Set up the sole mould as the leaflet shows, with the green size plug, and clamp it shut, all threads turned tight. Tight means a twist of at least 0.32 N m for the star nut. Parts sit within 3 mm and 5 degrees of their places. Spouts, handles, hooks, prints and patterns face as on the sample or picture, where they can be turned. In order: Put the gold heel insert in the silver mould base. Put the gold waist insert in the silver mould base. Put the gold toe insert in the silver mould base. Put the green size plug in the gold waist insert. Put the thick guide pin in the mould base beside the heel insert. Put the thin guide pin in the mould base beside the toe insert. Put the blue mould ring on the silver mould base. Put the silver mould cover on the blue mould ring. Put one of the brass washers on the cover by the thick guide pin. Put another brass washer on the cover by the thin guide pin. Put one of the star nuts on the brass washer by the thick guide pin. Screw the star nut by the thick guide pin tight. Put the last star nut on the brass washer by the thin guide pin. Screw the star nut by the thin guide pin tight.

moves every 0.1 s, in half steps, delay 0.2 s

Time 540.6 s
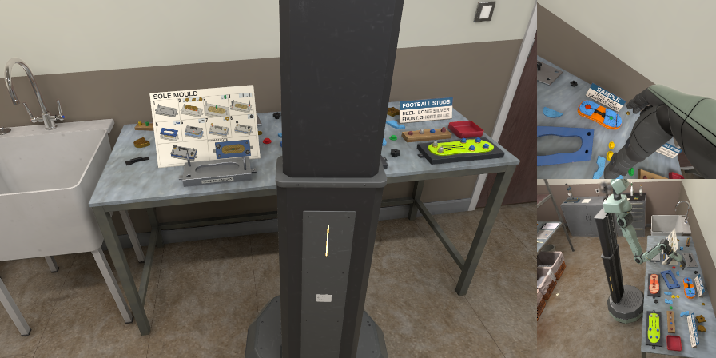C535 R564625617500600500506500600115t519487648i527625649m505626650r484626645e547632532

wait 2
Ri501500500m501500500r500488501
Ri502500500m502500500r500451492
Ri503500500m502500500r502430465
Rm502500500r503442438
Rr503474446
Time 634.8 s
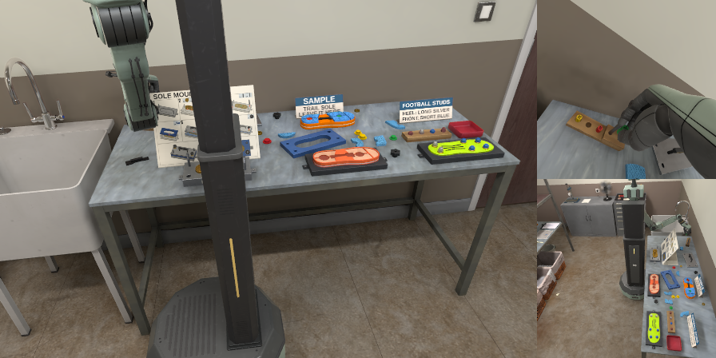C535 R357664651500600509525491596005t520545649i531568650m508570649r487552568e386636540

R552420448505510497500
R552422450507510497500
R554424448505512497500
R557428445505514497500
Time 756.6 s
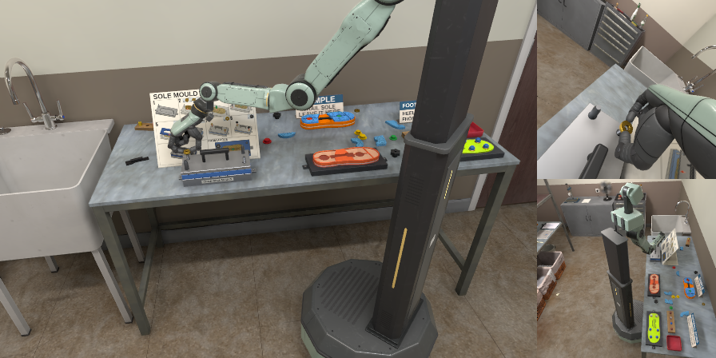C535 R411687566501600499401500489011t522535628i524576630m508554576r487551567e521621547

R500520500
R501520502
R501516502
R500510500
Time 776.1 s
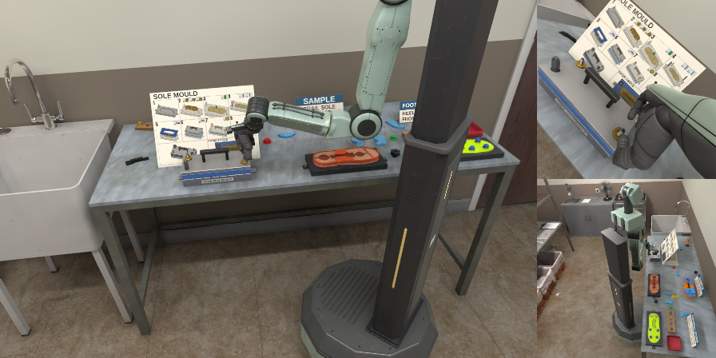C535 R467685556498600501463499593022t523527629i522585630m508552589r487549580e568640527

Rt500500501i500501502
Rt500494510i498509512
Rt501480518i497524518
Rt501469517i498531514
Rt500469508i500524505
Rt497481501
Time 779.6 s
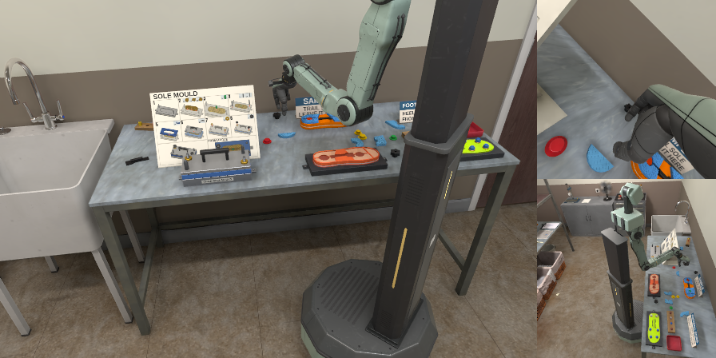C535 R503681650503600502468499595031t519522648i520591650m508552589r487549580e561636552

R484534591499502503500
R485534585499502503500
R487532577501504502500
R486530568500504500500
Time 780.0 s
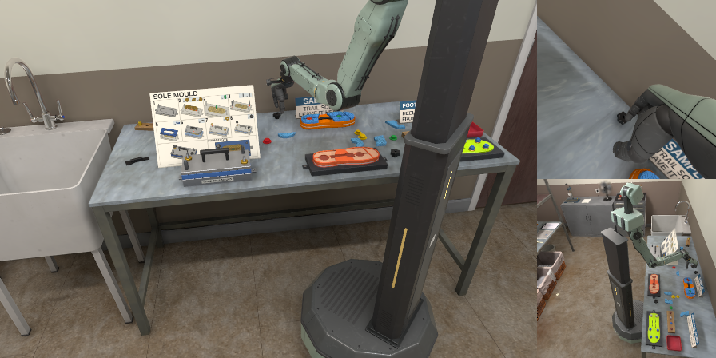C535 R501688670501600500470500595031t519522648i520591650m508552589r487548580e554628569

R490528551
R492526529501500502500
R495522510
hold
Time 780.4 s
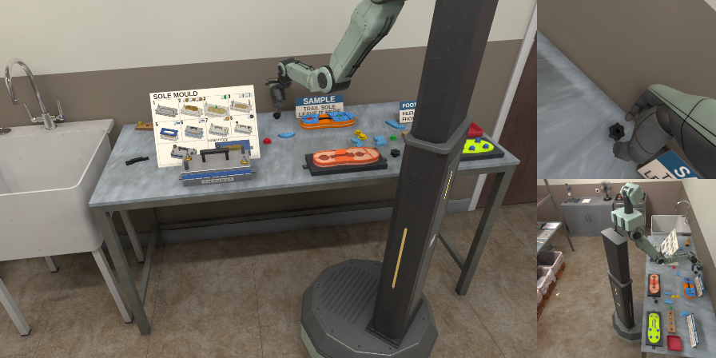C535 R499695683501600499472501596031t519522648i520591650m508552589r487548580e549620581

hold
hold
hold
hold
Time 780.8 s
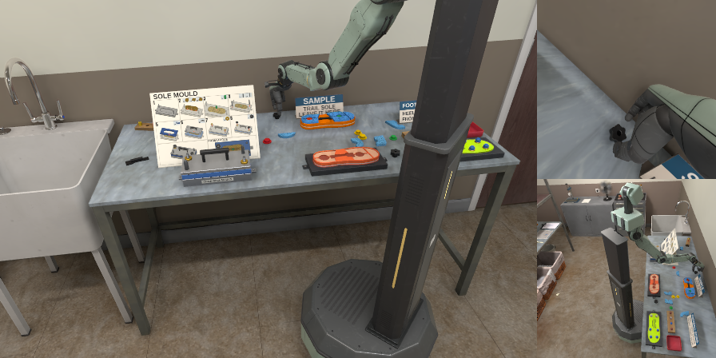C535 R499697684500600499472501596031t519522648i520591650m508552589r487548580e549620582

R500506500
R499512498
R499520498500502500500
R499526498
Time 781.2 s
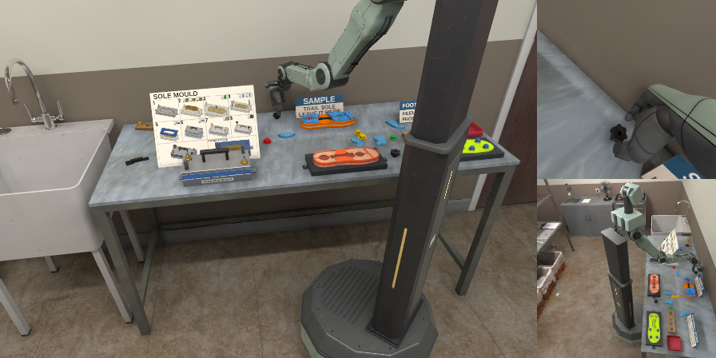C535 R499698684500600499472501596031t519522648i520591650m508552589r487548580e549620582

R499524498
R499516498
hold
hold
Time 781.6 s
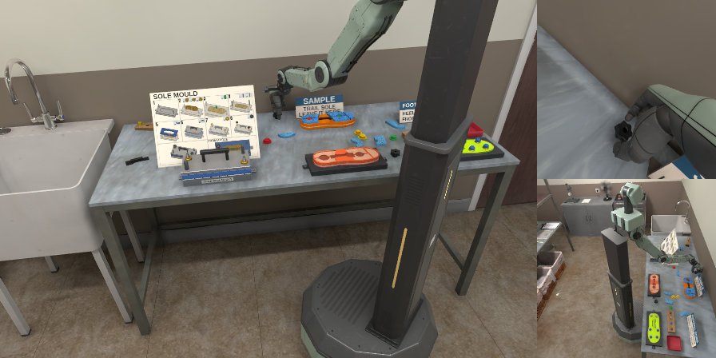C535 R498703684500600499472501596031t519522648i520591650m508552589r487548580e548618584

hold
hold
R503500501501500502500
R504500502
hold
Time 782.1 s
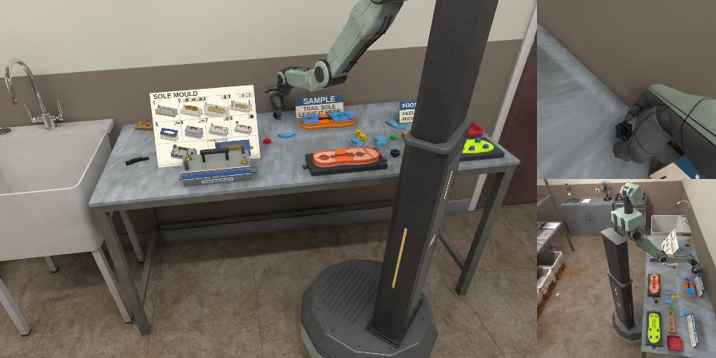C535 R499703684500600500472500596031t519522648i520591650m508552589r487548580e548619583

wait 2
Rt500503500i500497500
Rt500505500i500495500
hold
Rt500504500i500496500
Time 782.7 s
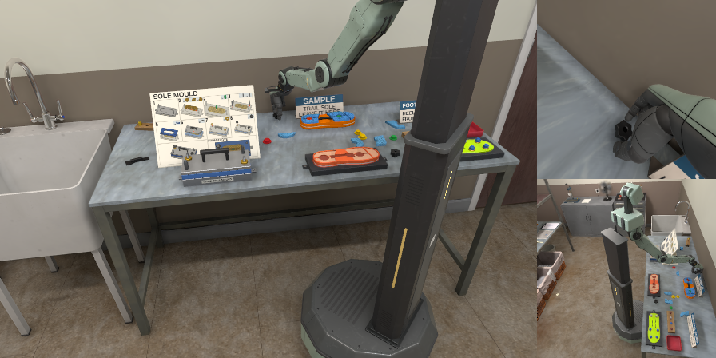C535 R499703684500600500472500596027t519524648i520588650m508552589r487548580e548619583

Rt500503500i500496500
Rt500503500i500496500
Rt500504500i500495500
Rt500504500i500495500
